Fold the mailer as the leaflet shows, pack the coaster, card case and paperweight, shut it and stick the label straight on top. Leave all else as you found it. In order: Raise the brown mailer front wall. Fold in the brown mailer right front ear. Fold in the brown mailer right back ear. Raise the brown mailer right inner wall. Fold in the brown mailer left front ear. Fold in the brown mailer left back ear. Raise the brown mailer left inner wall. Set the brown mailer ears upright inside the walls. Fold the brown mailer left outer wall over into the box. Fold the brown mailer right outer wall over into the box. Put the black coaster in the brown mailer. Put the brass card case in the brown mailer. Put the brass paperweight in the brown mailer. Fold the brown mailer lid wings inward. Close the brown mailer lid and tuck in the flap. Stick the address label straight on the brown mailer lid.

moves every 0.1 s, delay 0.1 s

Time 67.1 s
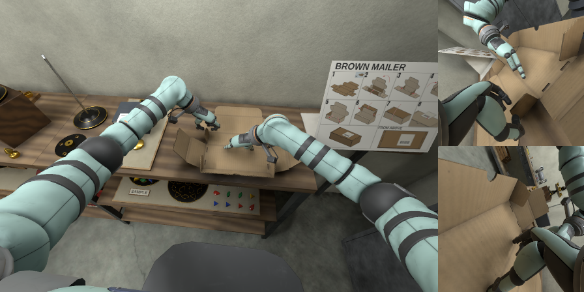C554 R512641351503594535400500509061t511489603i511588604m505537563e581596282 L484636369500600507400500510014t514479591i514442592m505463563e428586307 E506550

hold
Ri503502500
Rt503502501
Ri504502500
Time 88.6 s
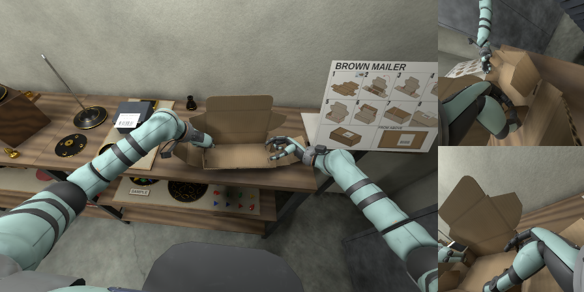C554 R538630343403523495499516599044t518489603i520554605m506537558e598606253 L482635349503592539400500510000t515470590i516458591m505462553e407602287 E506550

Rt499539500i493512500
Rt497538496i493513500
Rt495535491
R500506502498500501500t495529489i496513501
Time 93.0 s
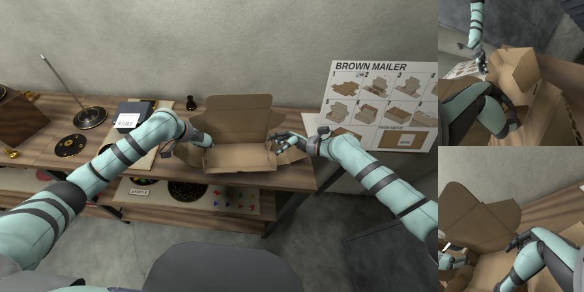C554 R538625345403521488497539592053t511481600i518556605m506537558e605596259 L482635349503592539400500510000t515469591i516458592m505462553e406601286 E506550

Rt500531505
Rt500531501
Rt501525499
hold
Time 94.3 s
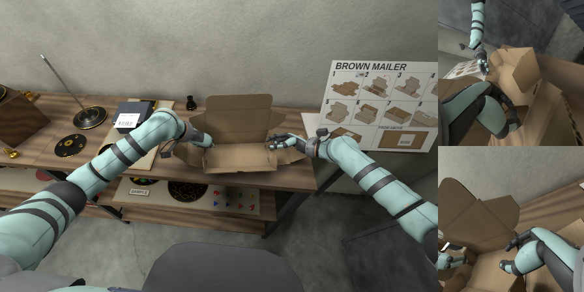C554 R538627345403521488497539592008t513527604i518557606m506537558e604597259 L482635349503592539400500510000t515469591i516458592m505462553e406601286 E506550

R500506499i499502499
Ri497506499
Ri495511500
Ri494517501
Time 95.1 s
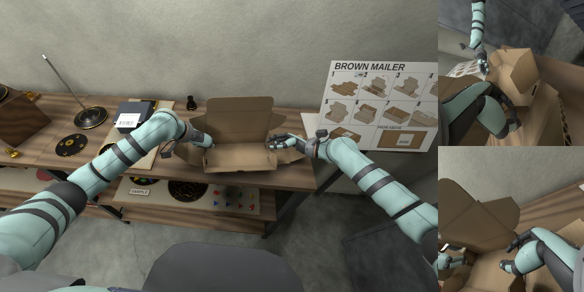C554 R538627346403521489497537593007t513527604i516556604m506537558e603598260 L482635350503592539400500510000t515469591i516458592m505462553e407602288 E506550

Ri503521501 Lt500501500i500499500
Ri504517500 Lt500502500
Ri502509500 Lt500502500i499498500
Ri500505500 Lt500503500i500498500
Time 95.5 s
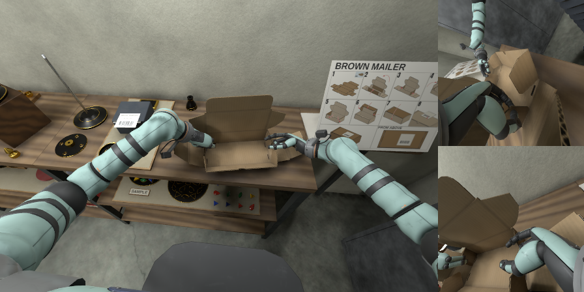C554 R538628346403521489497537593013t513527604i522568606m506537558e603598260 L482635349503592539400500510000t515471591i516456592m505462553e407602287 E506550

Ri499505500 Lt500507501i499492500m500500502
Ri500507500 Lt499510500i498487500m500502503
Ri500507500 Lt499507500m500500505
Ri501507500 Lt500502499m500500505
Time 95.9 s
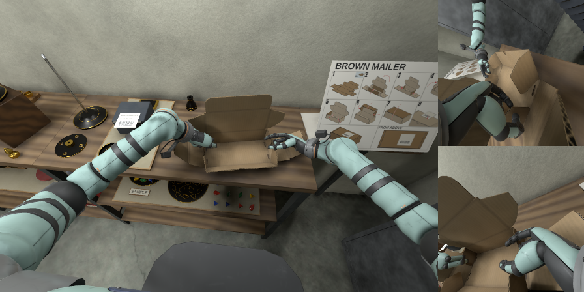C554 R538628345403521489497538593014t513527604i524568607m506537558e603598259 L482635349503592539400500510011t514479591i515447592m505463555e406602287 E506550

Lm500500505
Ri501507500 Lm500501504
Lm500501503
Ri501506499 Lm500500502
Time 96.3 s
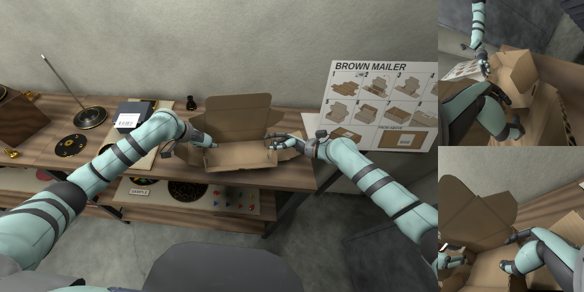C554 R538629345403521488497538592015t513527604i527571607m506537558e603598259 L482635349503592539400500510013t514479590i514443592m505463561e406602287 E506550

Ri501506499 L500498499499499499500
L499494497496496500500
Ri501506499 L498491494493493500500
Ri501505499 L499490492492493500500
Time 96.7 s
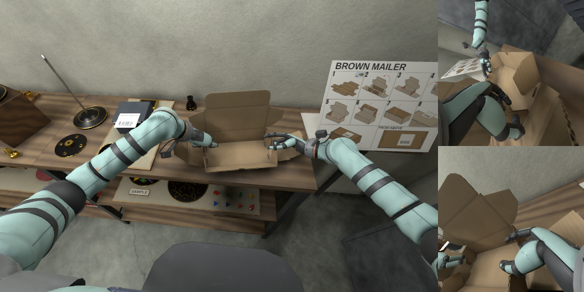C554 R538629345403521488497538592017t513527604i530574606m506537558e603598259 L482634348502593535400500506013t515479590i514443592m505463562e406601287 E506550

Ri501505499 L499490492492494500500
Ri501505499 L499493490494495500500
Ri501505499 L499497488495497500500
Ri501505499 L500499488
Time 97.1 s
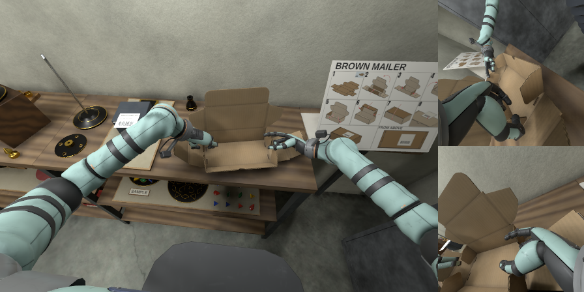C554 R538629345403521488497538592019t513527604i534578605m506537558e603598259 L482631344499597526400500497013t515479590i514443592m505463562e404599288 E506550

Ri501505499 L500499488497500500500
Ri501504499 L500499487
Ri501504499 L500500487498500500500
Ri501504499 L500500487497500500500
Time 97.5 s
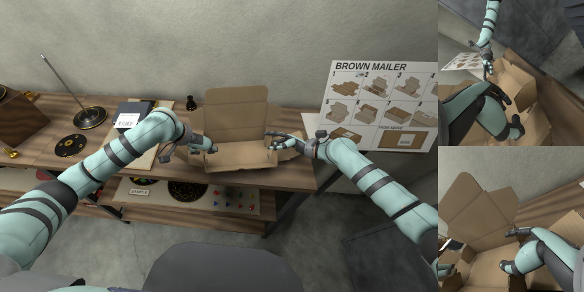C554 R538629345403521488497538592021t513527604i537583604m506537558e603598259 L482631338499598522400500497013t515479590i514443592m505463562e403599286 E506550

Ri501504499 L500499487
Ri501504498 L501499487498500500500
Ri501503498 L501500488497500500500
Ri501504498
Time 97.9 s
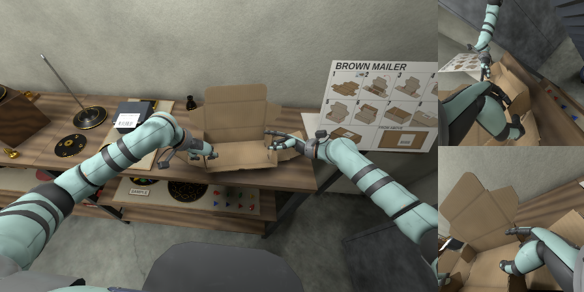C554 R538629345403521488497539592023t513527604i541587602m506537558e603598259 L482631332499598518400500496013t515479590i514443592m505463562e401600284 E506550

R500500499i502504498
hold
Ri501503498
Ri501503498
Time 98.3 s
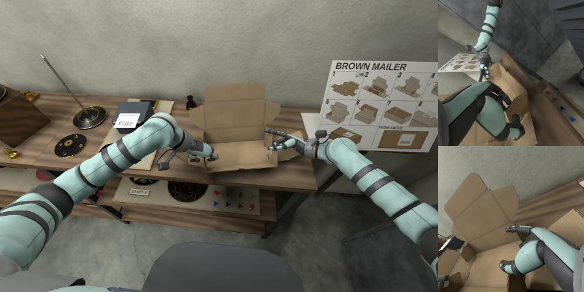C554 R538629345403521488497539592025t513527604i544591599m506537558e603598259 L482631332499599517400500496013t515479590i514443592m505463562e401600284 E506550

Ri502504498
Ri502503498 L500498497
Ri502503498
Ri501502498
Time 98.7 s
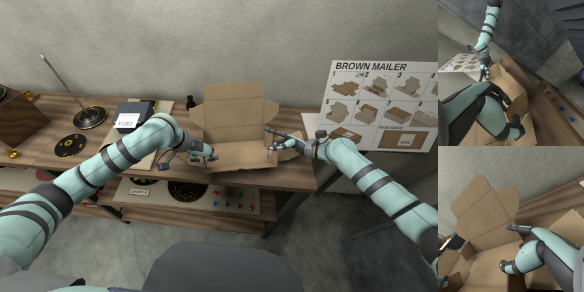C554 R538629345403521488497539592028t513527604i547596596m506537558e603598259 L482631331499599517400500496013t515479590i514443592m505463562e401600284 E506550

Ri502504497
Ri502504497
Rt500501500i502504497
Ri501503497
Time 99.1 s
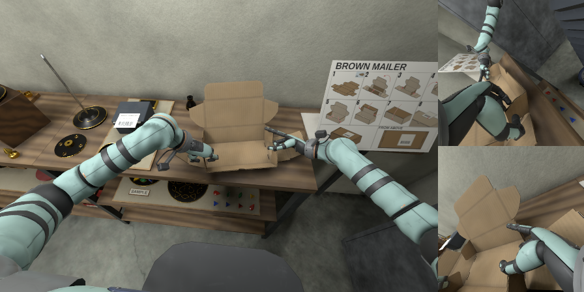C554 R538629345403521488497539592029t513527604i550599593m506537558e603598259 L482631331499599517400500496013t515479590i514443592m505463562e401600284 E506550

Ri501503498
R499496499t500499500
R499492499i501503497 L500498500501498499500
R500489499 L500498501501497499500
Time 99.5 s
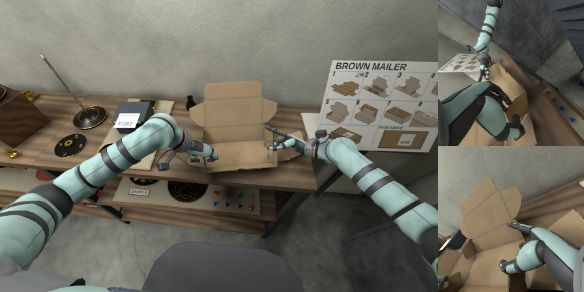C554 R538629345403521488497539592030t513527604i551602591m506537558e603598259 L482631331499598517400500496013t515479590i514443592m505463562e401600284 E506550

R500488499t500499500 L500499501500497500500
R500491499 L500499501
R499495499 L500499500500499500500
hold
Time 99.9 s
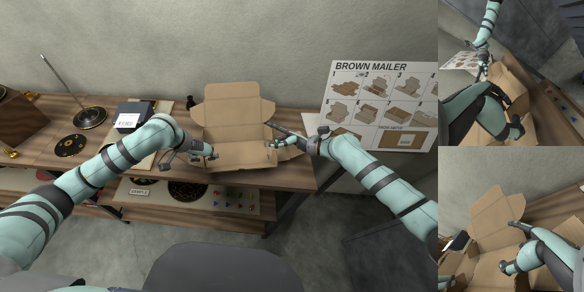C554 R538625345403521488497539592032t513526604i551603589m506537558e605596259 L482631332499598517400500492013t515479590i514443592m505463562e401600284 E506550

hold
Rt500498500i499499501
Rt500492502i490499506m500500501
Rt500479502i474496510m500500503
Rt501472500i467492511m500500504
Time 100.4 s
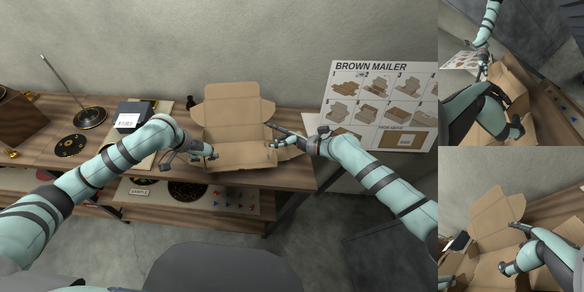C554 R538625345403521488497539592037t513521606i545603593m506537558e605596259 L482631332499598517400500492013t515479590i514443592m505463562e401600284 E506550

Rt500474498i476488509
Rt500482497i489491504
Rt499490498i494494502
hold
